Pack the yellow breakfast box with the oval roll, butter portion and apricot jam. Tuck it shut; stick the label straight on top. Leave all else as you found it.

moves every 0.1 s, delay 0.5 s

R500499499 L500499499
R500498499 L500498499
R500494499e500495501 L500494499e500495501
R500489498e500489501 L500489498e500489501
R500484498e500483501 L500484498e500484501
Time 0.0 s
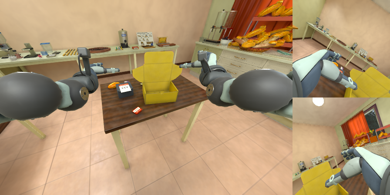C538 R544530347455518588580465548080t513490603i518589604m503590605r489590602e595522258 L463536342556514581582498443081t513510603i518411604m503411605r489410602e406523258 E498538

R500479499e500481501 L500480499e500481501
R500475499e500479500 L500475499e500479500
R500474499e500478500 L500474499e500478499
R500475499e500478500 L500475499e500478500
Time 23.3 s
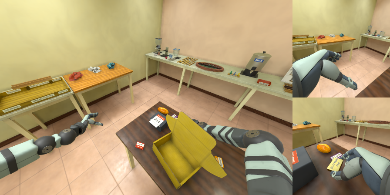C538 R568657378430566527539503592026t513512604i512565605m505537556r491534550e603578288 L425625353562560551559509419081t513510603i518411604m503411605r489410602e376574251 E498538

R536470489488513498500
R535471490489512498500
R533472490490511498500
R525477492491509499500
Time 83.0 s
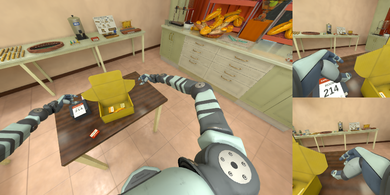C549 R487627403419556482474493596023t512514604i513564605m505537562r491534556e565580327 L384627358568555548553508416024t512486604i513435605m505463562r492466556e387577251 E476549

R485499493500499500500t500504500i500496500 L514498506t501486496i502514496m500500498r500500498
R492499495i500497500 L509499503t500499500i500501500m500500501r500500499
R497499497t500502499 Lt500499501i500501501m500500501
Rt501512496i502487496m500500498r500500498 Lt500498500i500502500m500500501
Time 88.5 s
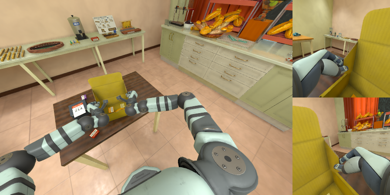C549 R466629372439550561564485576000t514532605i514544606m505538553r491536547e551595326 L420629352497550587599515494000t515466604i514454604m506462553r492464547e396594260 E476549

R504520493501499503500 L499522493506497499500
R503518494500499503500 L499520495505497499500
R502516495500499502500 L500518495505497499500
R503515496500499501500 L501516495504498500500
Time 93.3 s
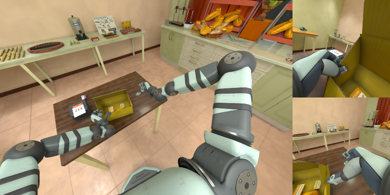C549 R487612368423562517516493598050t513497604i512582606m505537562r491534555e570542317 L419644346491534593599514505000t515467604i516456604m506462553r492464547e401592267 E476549

R469492503493483499500
R474499498491485500500
R483503494491489500500
R491505493493493500500 L500505499
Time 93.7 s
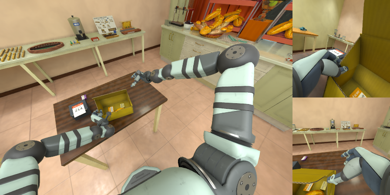C549 R476600375426567494489498599049t513497604i512582606m505537562r491534555e566536316 L419644347491534593599514505000t515467604i516456604m506462553r492464547e401592267 E476549

R497504495496497501500
hold
R500500499500500500500
hold
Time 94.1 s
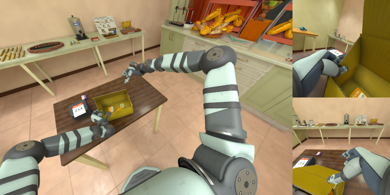C549 R464598374432565467465510593049t513497604i512582606m505537562r491534555e554540320 L419644346491534593599514505000t515467604i516456604m506462553r492464547e402592267 E476549

hold
R500506496
R502512493
R503515491
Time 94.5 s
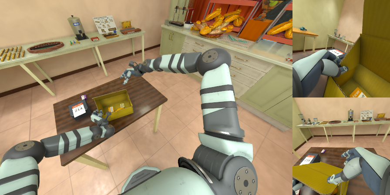C549 R463599373432564463463513592049t513497604i512582606m505537562r491534555e554541321 L419644346491534593599514505000t515467604i516456604m506462553r492464547e401591267 E476549

R503515490
R503515489
R504515488
R504517488
R504520489
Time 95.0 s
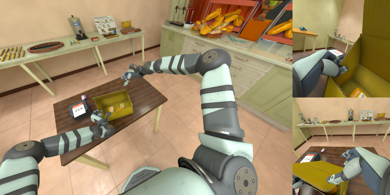C549 R464602371432564463463513592049t513497604i512582606m505537562r491534555e555541321 L419644346491534593599514505000t515467604i516456604m506462553r492464547e401591267 E476549

R502524492t497499500
R501528495t495500500
R499528500t494501500 L500505501
R497527504501500500500t493503500
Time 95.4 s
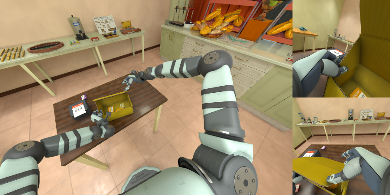C549 R465608367432564463463513592049t515497605i512582606m505537562r491534555e557543321 L419644346491535593599514505000t514467604i515456604m506462553r492464547e401592267 E476549

R495525509501500500500t492503500 L500506500t499487495i500507497r499500500
R494523513499500499500t492505500 L500505499
R493521516496500498500t492507501 Lt500486494
R493520518493501497500t493509501
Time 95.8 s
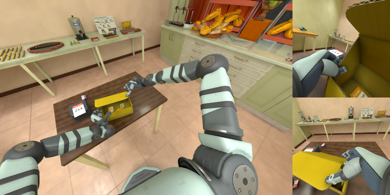C549 R466618365432563463463514592052t517495604i512582606m505537562r491534555e557546323 L419644346491535593599514505000t513467604i515456604m506462553r492464547e401592267 E476549

R494517517492501496500t494510501
R496513514493500496500t498509502
R498508509495500497500t502510502i498494501m500500499
Rt504513502i499489501m500500497r500500497
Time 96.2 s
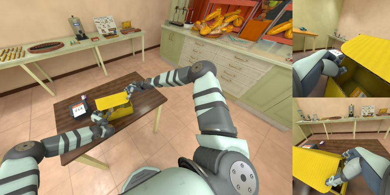C549 R464627369433563462462515591055t513491603i513582606m505537562r491534555e553554327 L419644347491535593599514505000t513467604i514456604m506462553r492463547e401592267 E476549

Rt503517503i499488502
Ri498489501m500500497
Rt501514502i498492501m500500497r500500498
Rt501515502i498490501r500500498 Lt499489496i501506498
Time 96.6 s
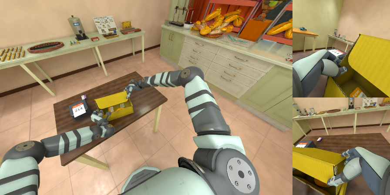C549 R462632375435562455463526589055t511492603i514582606m505537562r491534555e545561329 L419644347491535593599513505000t514467604i514456604m506462553r492463546e402592267 E476549

Rt501516502m500500497r500500498 Lt499496499i500502499
Rt501514502r500500498 Lt500501500i500499500
Rt501513502i497492501m500500498r500500498
Rt501511502i497493501m500500498r500501498 Lt500501500i500499500
Rr500501498 Li500499500
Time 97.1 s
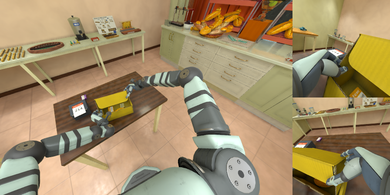C548 R462632375435562456464526589053t512493604i515581606m505537558r492534552e545561329 L419644347491535593599514505000t514467604i514455604m506462553r492463546e401592267 E476549

Rm500501498 Lt500502500i500497500
Rt501513502i498491501r500501499 L502503496t499508500i499492501m500500502r500500502
Rt501514502i498490501 L503501491t499512500i499489501m500501504r500502506
Rt500515502 L505498488t499509500m500501503r500502505
L506495486t499505500m500501505r500502507
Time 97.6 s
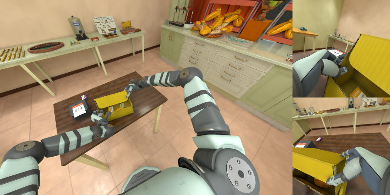C548 R462632375435562456464526589053t512494604i515581606m505537555r491535549e545561329 L419644347491535593599514505000t514469604i514454604m506462553r492463546e401592267 E476549

R502507498501500500500t500514502i498491501 L507496484m500501505
R502509496505500501500t500512502i498492501 L507497483i500499500m500500505
R503512495508500503500 L505496483501501500500m500500502
R504514494511501504500t500511502i498493501 L502496483501503500500m500499502
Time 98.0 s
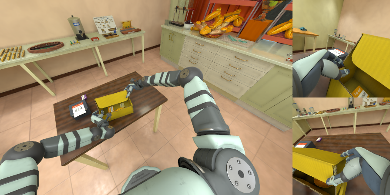C549 R462632375435562456464526589053t513494604i515581606m505538553r491536547e545561329 L420644344491535593599513505010t513477604i513445605m506463556r492465550e401592266 E476549

R504516493513501505500t499511502 L495495485500506500500
R504516493514500505500t499512502 L490495487500508500500
R503516495514500505500t499513502i497491501 L489495490500509500500
R503516496512501505500t499514502i498489501 L490496492500508500500
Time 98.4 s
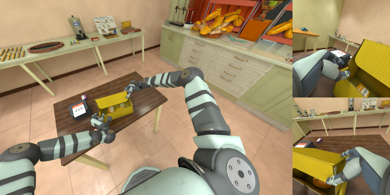C549 R462633375434563459463520591052t513494604i515581606m505538553r491536547e546561329 L423642337491534593599513504014t513480604i513442605m506464561r492466555e399591265 E476549

R502514497510501504500 L492497493500506500500
R502511498507500503500t501514502 L493497494500504500500
R501507498503500501500t501513502i497490501
Rt501511502i497490501
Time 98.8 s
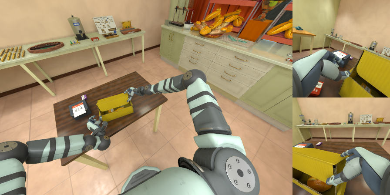C548 R463639372428564474462495592053t513494604i515581606m505538553r491536547e550566329 L420640331502534594599513494015t513480604i513442605m506463562r492466555e396579264 E476549

Rt501510502i497491501
hold
hold
Rt502512502i497488501
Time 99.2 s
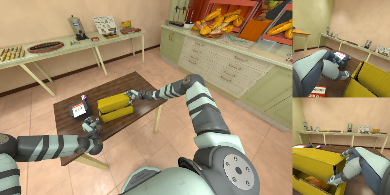C549 R464642371424562481463483591052t512495604i515581606m505538553r491536547e551570329 L417639328507534594598514487015t513480604i513442605m506463562r492466555e397572265 E476549

Rt502514502i497486501
L499501501
Ri497487501
Rt502513502i497488501
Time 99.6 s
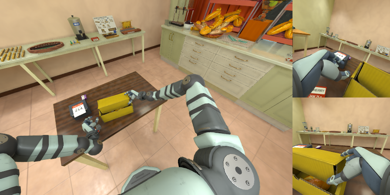C549 R464642371424562481463483591052t512495604i515582606m505538553r491536547e551571329 L417639328507534594598513488015t513480604i513442605m506463562r492466555e397571265 E476549

hold
Rt502511501i497489501
R501503500498500498500t501506501i498494501 L499500500498500500500
R501501500494500497500t500501500i500499500 L496501501494498501500
R501499499491500495500t500499500i500500501 L490502502490497501500
R502497498490500494500t500499500i499500500 L483502502485499501500
R502497497490499494500t500500501 L477502502483502501500
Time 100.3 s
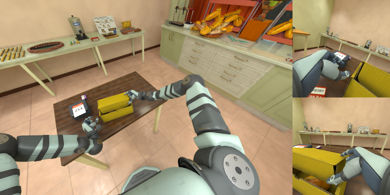C549 R464642371424562481463483591052t512495604i515582606m505538553r491536547e551571329 L417639328507534594598513488015t513480604i513442605m506463562r492466555e397572266 E476549

R502497497489499494500t501500501i498498501 L473503501483506501500
R502499497491499494500t501499500i497500500 L471504502485510500500
R502502497495499495500t503499500i497500500m500499504r500499503 L471505503488514501500e496465490
R502505497498499496500i496498500m500499506r500498505 L471506502492516503500e498469492
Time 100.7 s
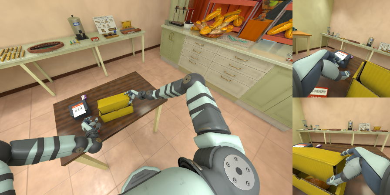C549 R464641371426563477462489592055t512494604i517585605m505538553r491536547e551568329 L415640329505542591598513489015t513480604i513442605m506463562r492466555e392575260 E476549

R502507497499499496500t503500501i495497501m500499506r500498506 L472506502496517506500e500481496
R502509497499500495500i494496501m500500505r500499505 L476507502500517509500e500495499
R502510497499500495500t500501500i493495501m500500504 L481507503503516512500
R502510498499500495500r500500502 L486506503505513513500
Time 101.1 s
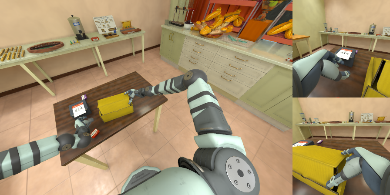C549 R465639370431565468461504592062t510489603i518590604m505538553r491536547e551564329 L405642330511562578597511478015t513480604i513442605m506463562r492466555e384574248 E476549

R502510498498500495500i493496500 L490506504507511514500
R502510498498500496500i492496501 L493506504508510515500
Ri491495501 L495506504509508516500e504527511
R502510499497500497500t502501501i491494501 L496506505509507516500e505530509
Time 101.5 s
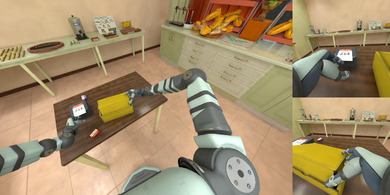C549 R465641369434568467460505592062t513489603i518591603m505537559r492534553e550563329 L394646331523569569588516455015t513480604i513442605m506463562r492466555e384565245 E476549

L497506505509505515500e507529509
R502503500t503503501i490493501 L499505505509505516500
R502491500t501502501i491495500 L501505504509504516500
R503481500499501499500t500501500 L502502504510503516500
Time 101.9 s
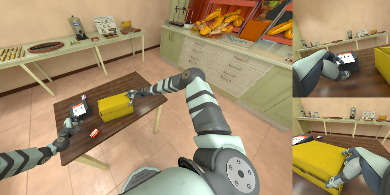C548 R465642369437571468460505591062t511489603i517591603m505537562r492534555e548562329 L388649333521567571573537443015t513480604i513442605m506463562r492466555e385571250 E476549

R502475501500502501500t500499500i500501500 L503503503510503516500
R501476506501504504500i503504499 L502503502509502514500
R501483515502508507500t500499500i504504499 L502503502506501511500
R503490525503510509500 L502502502504501507500
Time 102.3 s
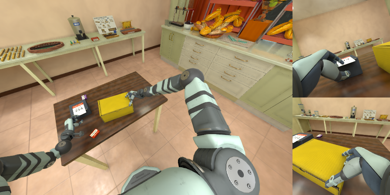C549 R465644368438571467460507591060t513489603i512587604m505537562r492534555e548563328 L386652335513562578557560443015t513480604i513442605m506463562r492466555e389583253 E476549

R505495529504510509500i502503499
R506498527503510508500
R504498521503508507500
R502499513502505505500
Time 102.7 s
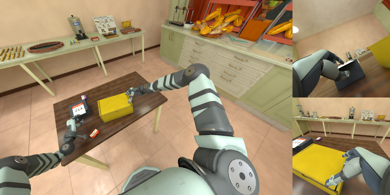C549 R466635370434569470464506593059t513489603i510586604m505537562r492534555e551557327 L386653337502551586537579452015t513480604i513442605m506463562r492466555e394598256 E476549

R501499505
hold
hold
hold
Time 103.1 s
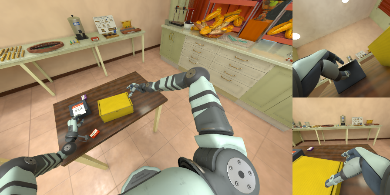C549 R467633381424563482476499597059t513489603i513585605m505537562r492534555e552562328 L386654337501549587533582453015t513480604i513442605m506463562r492466555e395599256 E476549

hold
hold
L501498498
hold
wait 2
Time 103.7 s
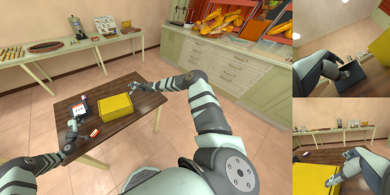C549 R467632385421559487480496598059t513489603i513585605m505537562r492534555e552565328 L386654337501549587534582453015t513480604i513442605m506463562r492466555e395599256 E476549

L495500507
L489501513
L488501514
L491500511
L496498507
L499498502
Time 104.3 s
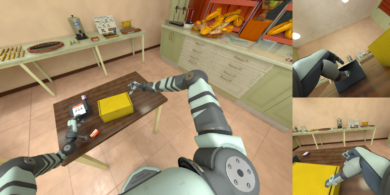C549 R467632385421559487480496598059t513489603i513585605m505537562r492534555e552565328 L386654337501549587534582453015t513480604i513442605m506463562r492466555e395599256 E476549

hold
hold
Lt500498500
Lt500495500i500504500
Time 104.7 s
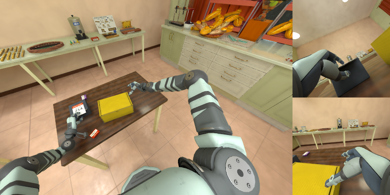C549 R467632385421559487480496598059t513489603i513585605m505537562r492534555e552565328 L382654343501549587534582453015t513480604i513442605m506463562r492466555e396601256 E476549

hold
Lt500495500
Lt500496500i500504500
Lt500496500i500504500
Lt500496500i500499500
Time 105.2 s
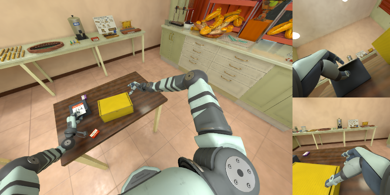C549 R467632385421559487480496598059t513489603i513585605m505537562r492534555e552565329 L381654344500549587534582453014t513479604i513442605m506463562r492466554e396601256 E476549

L501500499500501500500t500496500
Lt500496500
Lt500496500
Lt500496500
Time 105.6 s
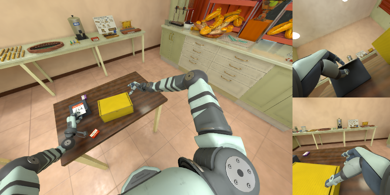C549 R467632385421559487480496598059t513489603i513585605m505537562r492534555e552565329 L381654344500549587534582453007t513474604i513446605m506463562r492466554e396601256 E476549

Lt500496500
Lt500496500
Lt500497499i500504499
Lt501493497i501509498m500500497r500500498
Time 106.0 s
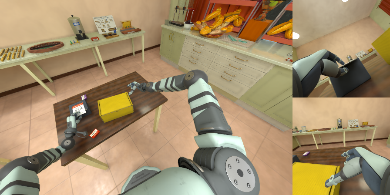C549 R467632385421559487480496598059t513489603i513585605m505537562r492534555e552565328 L381654344501549587533582453003t513469604i513444605m506463562r492466555e396601256 E476549

Lt500492496i501511497
Lt500496499i501506499r500500498
Li501506498m500500497r500500498
Lt500497499i501507498r500500498
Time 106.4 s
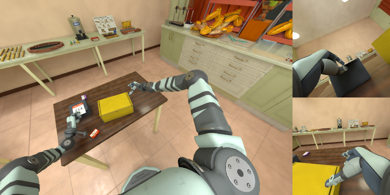C549 R467632385421559487480496598059t513489603i513585605m505537562r492534555e552565328 L381654344501550587533582453000t513465605i513444605m506463562r492466555e396601256 E476549

Lt501495498i501509498m500500497r500500498
Lm500500497r500500498
Lr500500498
L501501499500500500500m500500498r500500498
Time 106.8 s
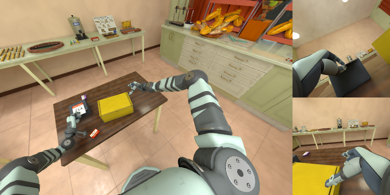C549 R467632385421559487480496598059t513489603i513585605m505537562r492534555e552565328 L381654344501549587533582453000t513461603i513447605m506463559r492466553e396601256 E476549

Li501508497m500500498r500500498
Lm500500498r500499498
Rt500502500i500499500 L500499499m500499498
R499500499t499505501i499495500 L500492500
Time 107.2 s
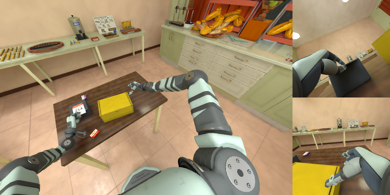C549 R467632385421559487480496598059t513489603i513585605m505537562r492534555e552565328 L381654344501549587533582453000t513461603i513448605m506463556r492466550e396601256 E476549

Rt499508501i499493500 L499483501r500499499
Rt500510501i500492499 L499477501t500497499i501506499
Rt500511501 L499474501t500499499i500502500
Rt500511500i500495499 L498469502t500501500i500499500m500501502r500500501
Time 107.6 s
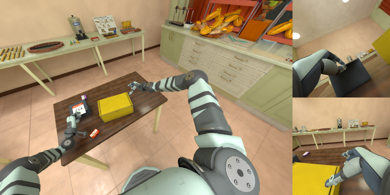C549 R467632385421559487480496598059t513489603i513585605m505537562r492534555e552565328 L381654344501549587533582454000t513461603i513447605m506463554r492465548e396602256 E476549

Rt500511500i500493500 L497463502r500501502
Rt500510500i500491500 L497460503m500501503r500501503
R500499499t500509500i500489500 L499460503500499500500i500501500
Rt500509500i500489500 L508461503502496499500
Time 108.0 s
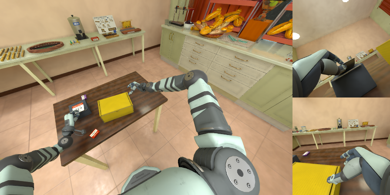C549 R467633385421559486480496598044t513499605i513574606m505537562r492534555e552565328 L381647344501549587533582453000t514460603i513450604m506462553r492464547e394595257 E476549

Rt500509500i500488500 L518464504505492497500m499500501
Rt500509500i500495500 L531467505508489495500
Rt500509500i500494500 L542470506508489495500
Rt500503499i500495499 L548476505507494498500m500500501e517502520
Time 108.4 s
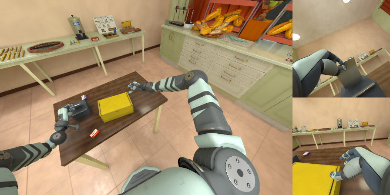C549 R467632385421559487480496598027t513511605i513566605m505537562r492534555e552565328 L379632346501549587533582453000t514461603i513449604m506463555r492465549e391582256 E476549

Ri500498500 L551481505505500500500e514510515
Rt500502500i500499500 L551487504503506502500e506516506
Rt500505499i500496499 L551490505502511505500e501516502
Rt500499500i500499500 L549497506500515506500t500498500i500502500e498514499
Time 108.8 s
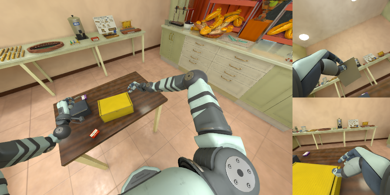C549 R467632385421559487480496598012t513521605i513555606m506537562r492534555e552565328 L389617348492542590543583465000t514461603i513450604m505463556r492465550e391571258 E476549

Rt500501500i500501500 L550502508498517506500t500497499i501503499m500499499r500500499e499511498
L549510510496516504500t500496499i501504499m500499498e505508505
L547518513494514501500t500496498i501505498r500499498e512506511
L539524515495507497500t500497499i500503499m500500498
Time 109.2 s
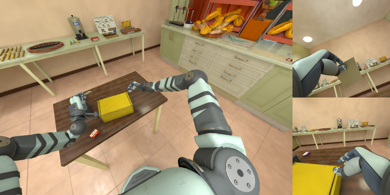C549 R466632385421559487480496598007t513524604i513552605m506537562r492534555e552564328 L410609351495537593541586468000t514461603i513450604m505463557r492465550e396572263 E476549

L528527514496500493500t500498499i500502499
L517526509497497494500t499501500i499499500
L507519504499497497500m500500501r500501501
L502511499m500500502r500501502
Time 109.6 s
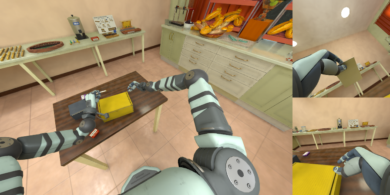C549 R467631385421559487480496598006t513526604i513552605m506537562r492534555e552564328 L432611355513541590526587457000t514461603i514450604m505463555r492465549e397577264 E476549

Li500501500
L499499498
Lt500499500m500500501
hold
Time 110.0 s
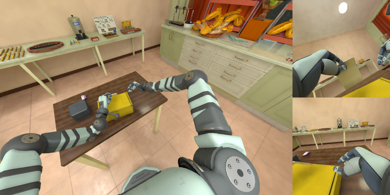C549 R466632385421559486480496598005t513526604i513552605m506537562r492534555e551565328 L442623360517544588532582452000t513461603i513450604m505463554r492464548e404585270 E476549

L500499499
hold
hold
Lr500500501
